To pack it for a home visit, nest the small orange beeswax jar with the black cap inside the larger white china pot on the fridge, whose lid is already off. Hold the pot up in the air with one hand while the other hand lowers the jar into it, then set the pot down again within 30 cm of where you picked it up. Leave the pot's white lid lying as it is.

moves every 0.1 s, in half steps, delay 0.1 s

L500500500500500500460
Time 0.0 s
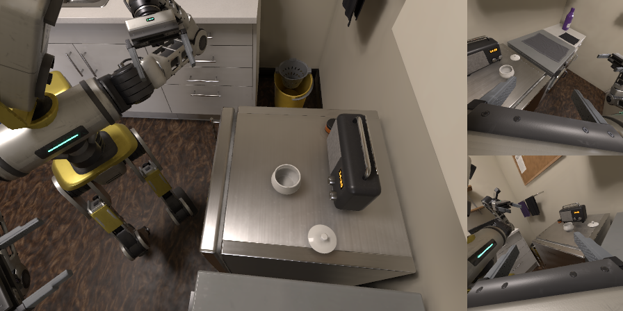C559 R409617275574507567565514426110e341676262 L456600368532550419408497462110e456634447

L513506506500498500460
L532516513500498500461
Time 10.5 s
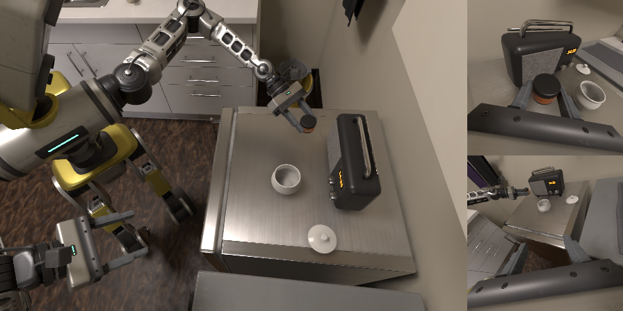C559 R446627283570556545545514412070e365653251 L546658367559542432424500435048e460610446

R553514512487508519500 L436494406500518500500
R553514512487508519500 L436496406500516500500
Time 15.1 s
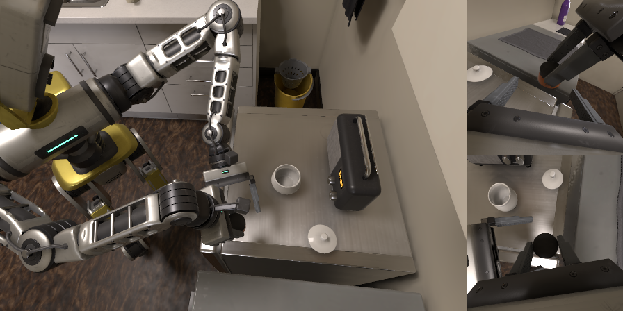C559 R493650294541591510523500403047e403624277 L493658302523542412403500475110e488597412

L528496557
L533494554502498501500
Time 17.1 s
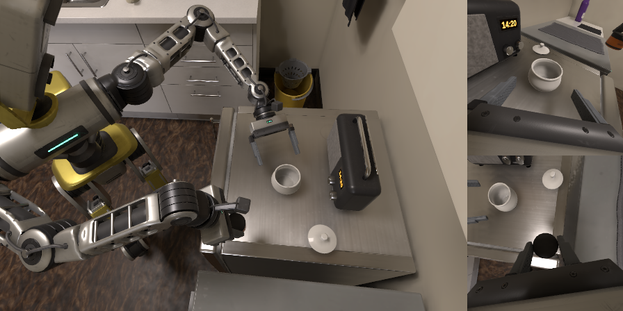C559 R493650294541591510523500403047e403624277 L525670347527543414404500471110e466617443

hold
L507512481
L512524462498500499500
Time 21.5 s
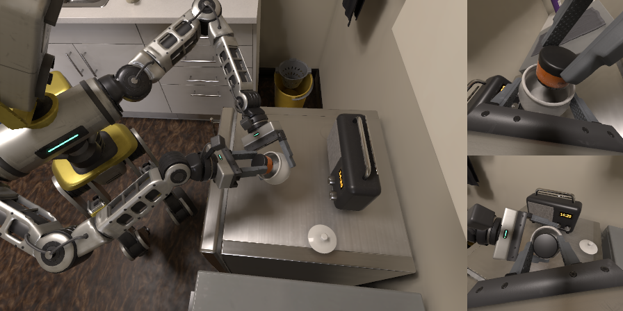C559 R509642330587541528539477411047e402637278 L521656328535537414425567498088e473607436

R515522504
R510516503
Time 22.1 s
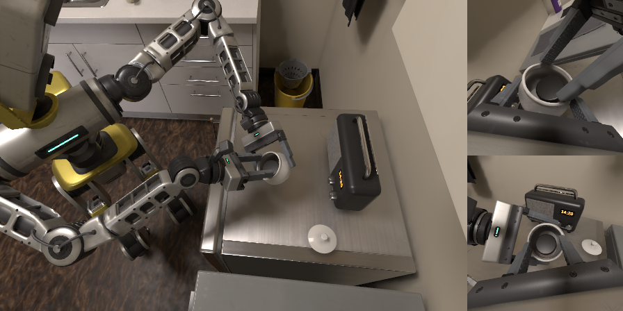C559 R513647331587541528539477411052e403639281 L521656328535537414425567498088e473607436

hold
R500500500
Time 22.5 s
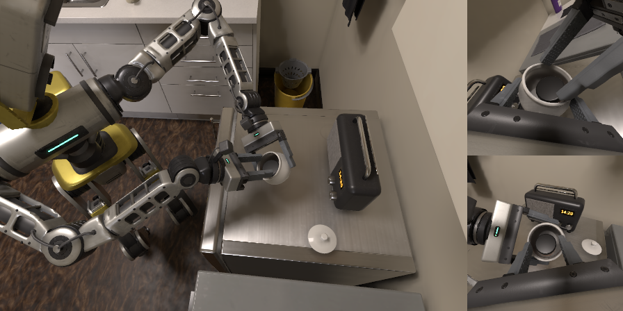C559 R513647331587541528539477411052e403639281 L521656328535537414425567498088e473607436

R486486498
R472472497499502502500
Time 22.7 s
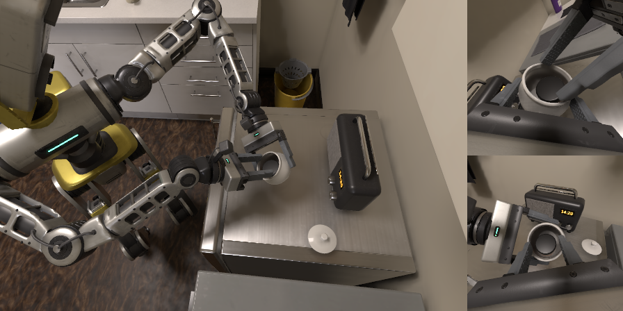C559 R512647331587541528539477411052e403639281 L521656328535537414425567498088e473607436

R459470491499504512500 L502502501498498506500
R453474489499506520500 L504506501496496515500
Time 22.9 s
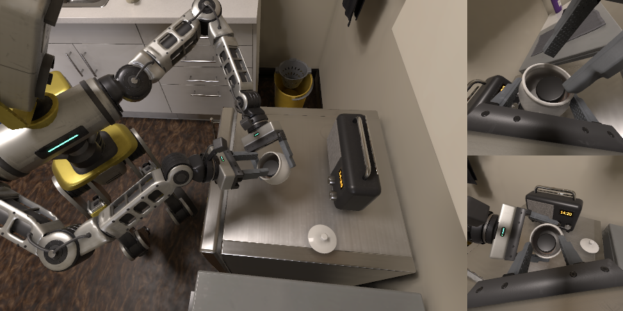C559 R507643330586544526539478410052e401637277 L521656328535537414424565497088e473607436

R452482487499506527500 L508510502494494523500
R454490488500508531500 L510512503490494528500
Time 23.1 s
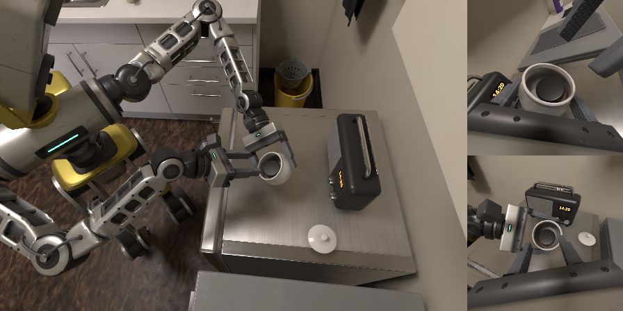C559 R502641328582552524538482410052e401634275 L522657328533538414419558494088e474610436

R454492488499508533500 L510514503489492532500
R453492489497508532500 L510512503489492534500
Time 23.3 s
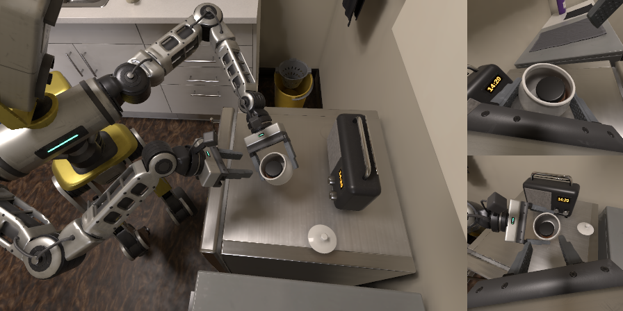C559 R498640327577560522537485408052e401632274 L522659329531538413414550491088e473613437

R452490487497508532500 L510512503491492535500
R451490489499508533500 L510510501491494533500
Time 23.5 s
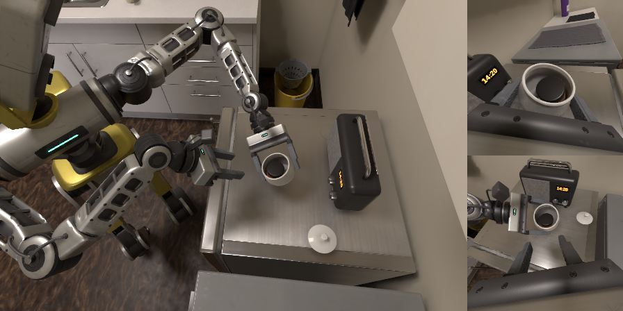C559 R493639326570569519536489407052e401628274 L524660329529539413408538487088e474615437

R451490489499508533500 L510514503491494533500
R453490489497508532500 L510512503489492532500
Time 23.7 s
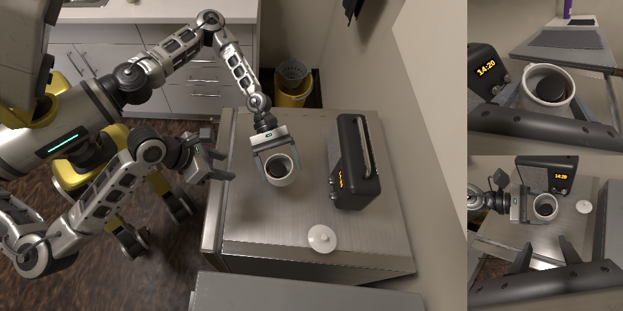C559 R486638324559579517534494406052e402623274 L525662329525540412404522483088e475618436

R459490491499506529500 L510512503491492533500
R465492491498506522500e500470500 L510512503491492533500
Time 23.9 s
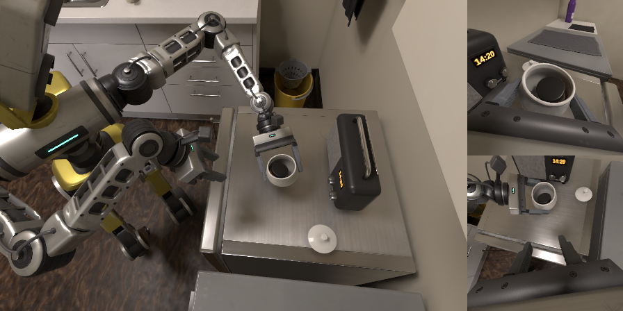C559 R481637324550585515532497405052e402620274 L526663329523540411403509479088e476619435

R477496492500504516500e495470495 L510512503491492533500
R486498496499502510500e497480497 L510512503489492532500
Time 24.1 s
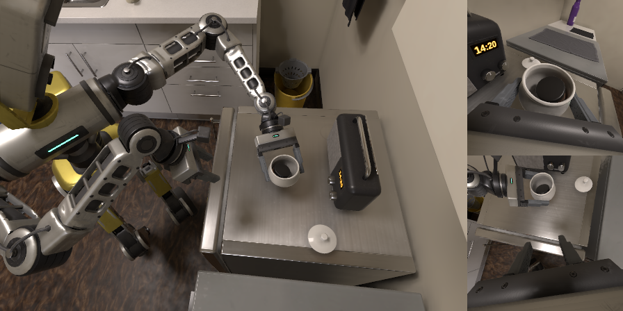C559 R479636323546588514531499405052e402618274 L527665329521540411403499477088e476619435

R494498498e500488500 L510514501492492529500
L510516503493494525500
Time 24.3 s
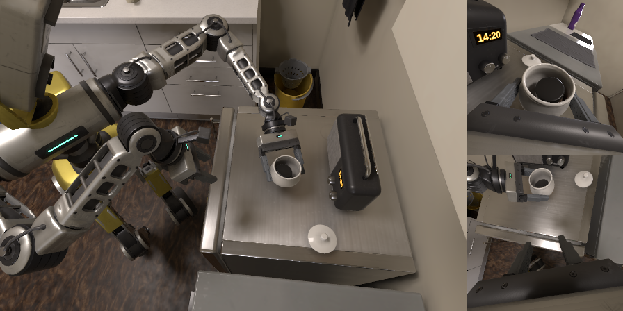C559 R477636323543589513530500405052e402616274 L528666330519539410404486474088e477620434

L508520502496496514500
L506524502502496501500
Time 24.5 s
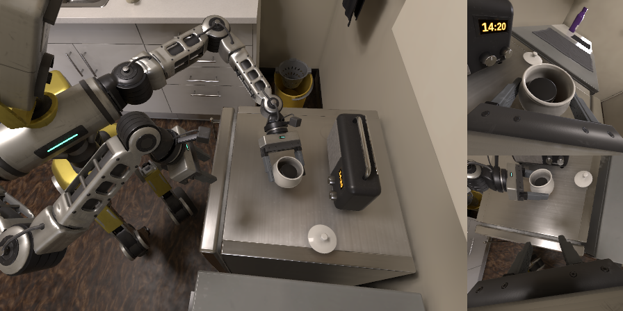C559 R477636322543589513530499405052e402615274 L529668330517539409406478473088e478620433

L504528501508498486500
L501530502511498476500
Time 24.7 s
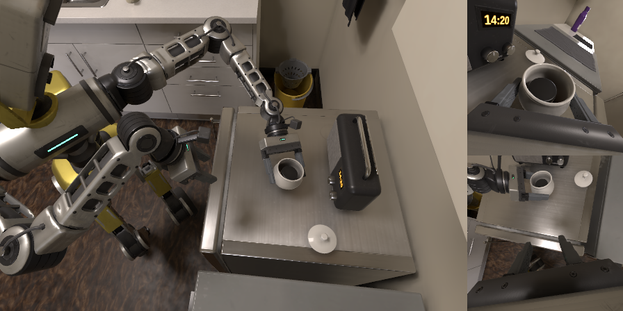C559 R478636322543589513530499405052e402615274 L530671330519540410406480471088e479620432

L502530501511500474500
L502528501510500478500
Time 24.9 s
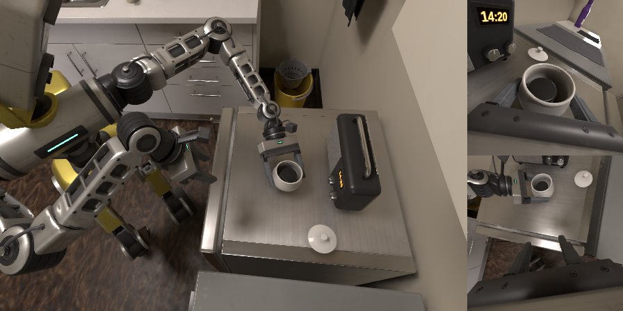C559 R478636322544589513530499405052e402615274 L530676330525542413405493470088e479621431

L500520500506500487500
L498514501
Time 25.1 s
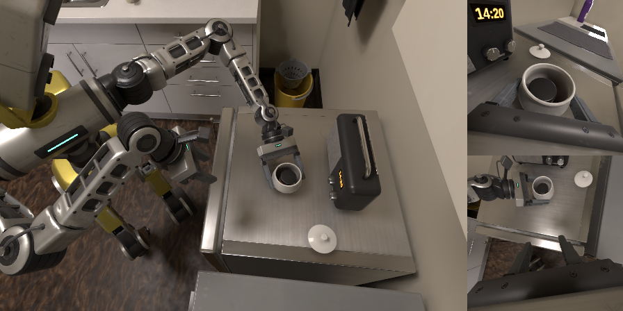C559 R478636322543589513530499405052e402615274 L530678330527543414405499470088e480621431

L499508502
L500504500
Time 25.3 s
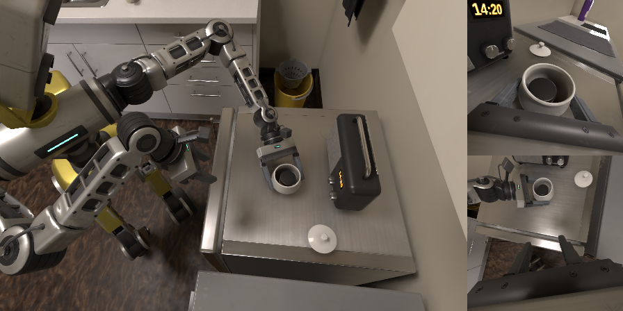C559 R478636322544589513530499405052e402615274 L530679330527543414405499470088e480622430

hold
hold
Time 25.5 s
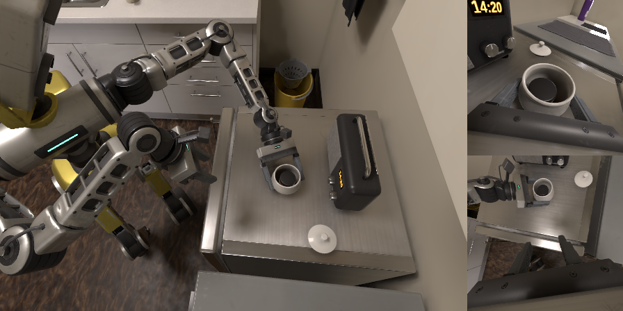C559 R478636322544589513530499405052e402615274 L530680330527543414405499470088e480622430

hold
L500500500501500498522
hold
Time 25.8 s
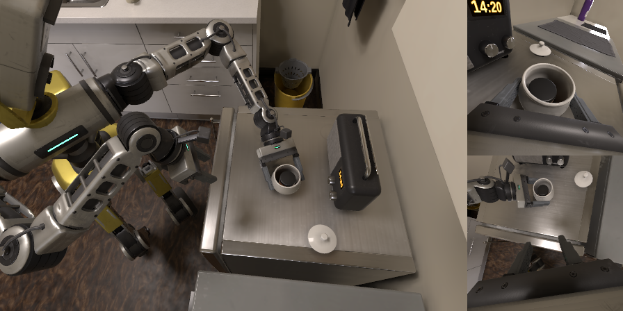C559 R478636322544589513530499405052e402615274 L530680330527543414405499470088e480622430

hold
hold
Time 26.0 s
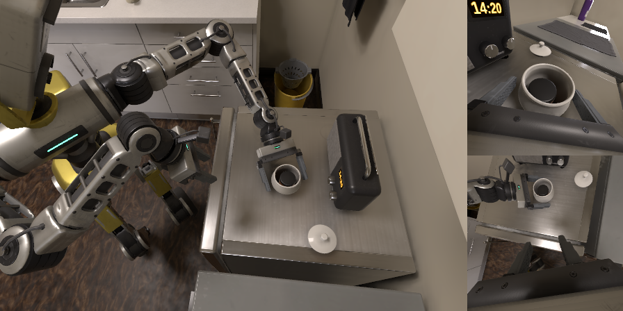C559 R478636322544589513530499405052e402615274 L530680330527543414405500470110e480622430

L498496508
L495490517e483502516
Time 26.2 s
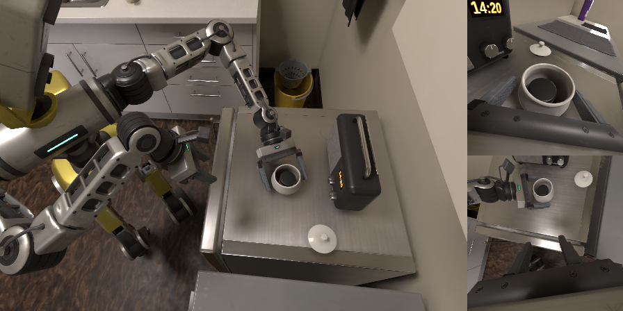C559 R478636322544589513530499405052e402615274 L530680330527543414405500470110e480622430

L490478530
L485464541503500503500
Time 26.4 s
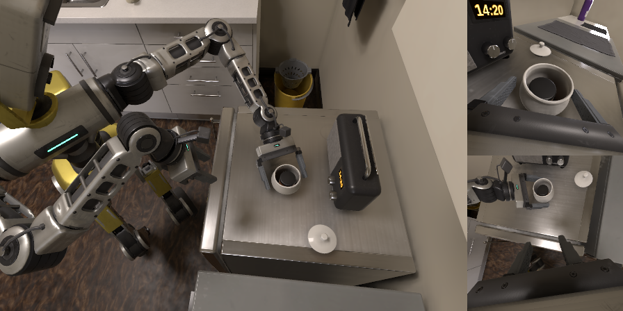C559 R478636322544589513530499405052e402615274 L529678333527543414405500470110e477621434

L483450547511500505500
L485440548517502505500
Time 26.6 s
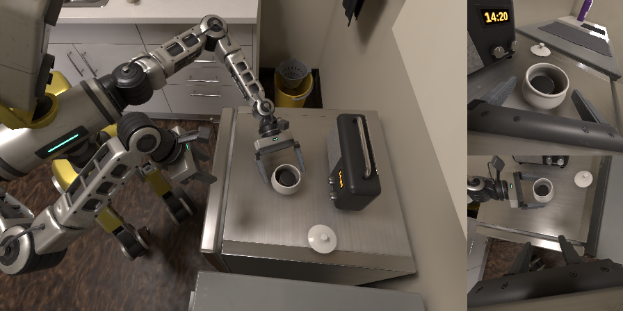C559 R478636322544589513530499405052e402615274 L528673338527545415405500470110e473616438

L486436544519502505500e466434518
L488436536519500505500e467442514
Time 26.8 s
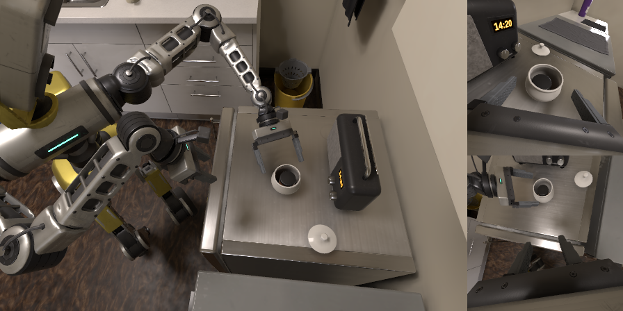C559 R478636322544589513530499405052e402615274 L527668342526550417405500470110e471612439

L491446527517500505500
L495464517511500505500
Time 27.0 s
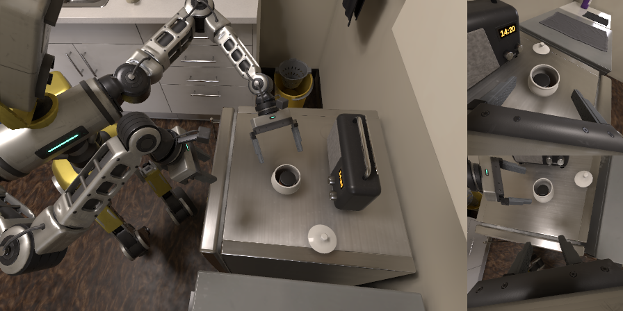C559 R478636322544589513530499405052e402615274 L525660347525558422405501470110e466603441

L497482510505500503500
L499492504
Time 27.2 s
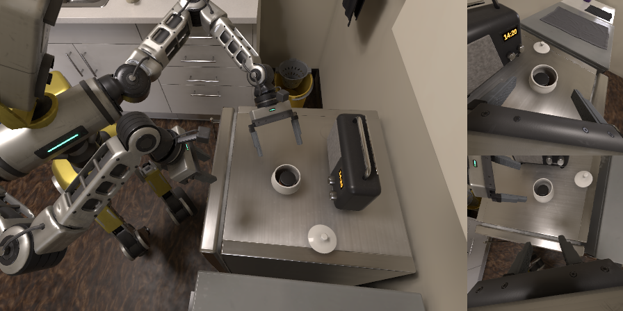C559 R477636322544589513530499405052e402615274 L524657348524560424404500470110e465602441

hold
hold
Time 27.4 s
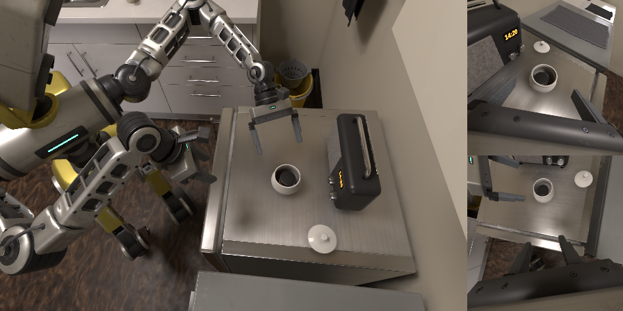C559 R478636322544589513530499405052e402615274 L524656349524561425404500470110e465601441

hold
hold
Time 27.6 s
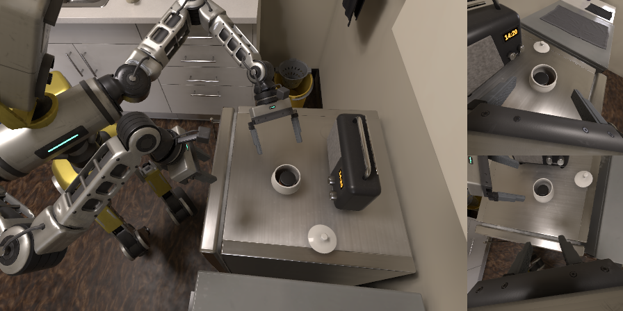C559 R478636322544589513530499405052e402615274 L524656349524561424404500470110e465601441

hold
hold
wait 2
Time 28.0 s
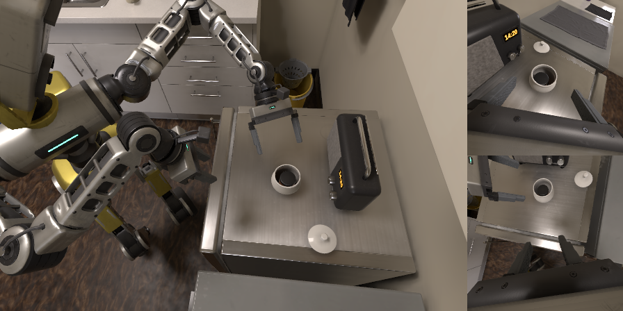C559 R478636322544589513530499405052e402615274 L524656349524561424404500470110e465601441

hold
hold
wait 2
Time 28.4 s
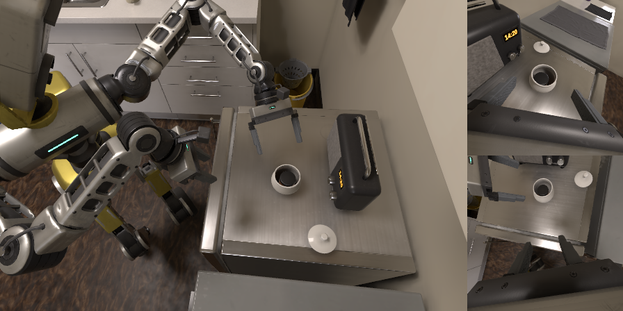C559 R478636322544589513530499405052e402615274 L524656349524561424404500470110e465601441

hold
hold
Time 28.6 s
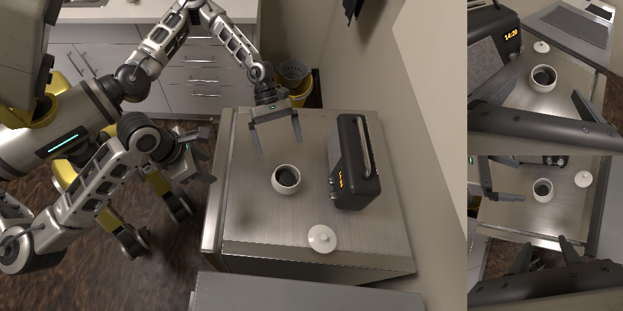C559 R478636322544589513530499405052e402615274 L524656349524561424404500470110e465601441

hold
hold
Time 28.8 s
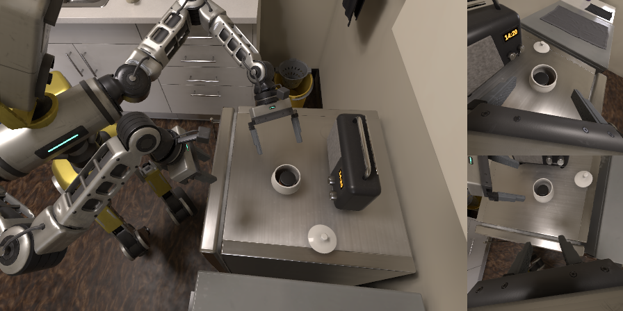C559 R478636322544589513530499405052e402615274 L524656349524561424404500470110e465601441

done
